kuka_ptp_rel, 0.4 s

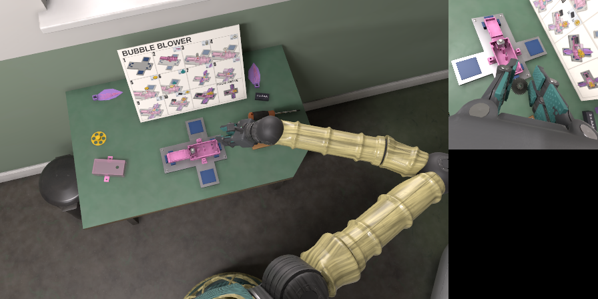R joints 122 98 48 134 72 48 13, 570 -402 861, 55 30 -78, 49 -87 1, 30. Torso joints 581. Base. Camera 155 -78 2141, 28 -21 -94, -61 -79 0

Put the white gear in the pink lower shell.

PTP_REL {A1 -1.91, A2 -14.50, A3 -2.93, A4 -4.96, A5 12.87, A6 -9.92, A7 -14.84}
GRIP(24.9)
